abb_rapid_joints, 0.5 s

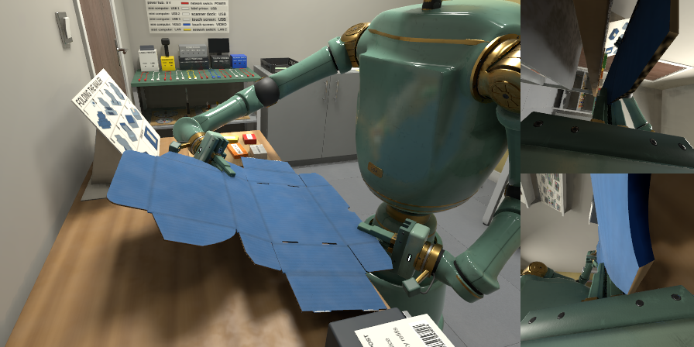R joints 68 25 -69 51 -71 100 -69, 538 -76 884, -32 91 -25, 50 -7 -87, 3. L joints -26 -2 19 116 131 -93 17, 293 154 819, 51 -86 2, -3 0 100, 3. Torso joints 278. Base. Camera 703 612 1258, -30 -83 -47, -94 34 1
T_ROB_R: MoveAbsJ [68.4,25.3,-68.5,50.8,-70.6,100.1,-68.8], vmax, fine, tool0;
T_ROB_R: g_MoveTo 2.8;
T_ROB_L: MoveAbsJ [-26.0,-1.8,19.0,115.9,130.5,-92.7,16.7], vmax, fine, tool0;
T_ROB_L: g_MoveTo 2.8;
Set_torso [278.1];
Set_base [0.0,0.0,0.0];

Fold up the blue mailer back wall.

T_ROB_R: MoveAbsJ [61.8,36.2,-63.8,78.1,-79.1,70.2,-75.4], vmax, fine, tool0;
T_ROB_R: g_MoveTo 0.0;
T_ROB_L: MoveAbsJ [-22.2,7.7,13.4,126.9,109.5,-83.5,56.5], vmax, fine, tool0;
T_ROB_L: g_MoveTo 0.2;
